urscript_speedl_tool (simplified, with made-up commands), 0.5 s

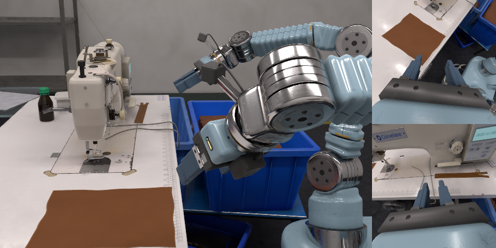R -15 281 1180, -85 51 -16, -19 -1 98, 26. L 31 255 547, -38 70 61, 85 0 52, 60. Camera 1154, 0 32 95, 100 -1 0

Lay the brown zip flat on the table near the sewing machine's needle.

right: speedl(in_tool([-0.035, 0.040, 0.169, -0.25, -0.26, 0.19]), a=5)
right: rq_move(185)
left: speedl(in_tool([0.000, 0.001, 0.000, 0.00, 0.00, 0.00]), a=5)
left: rq_move(92)
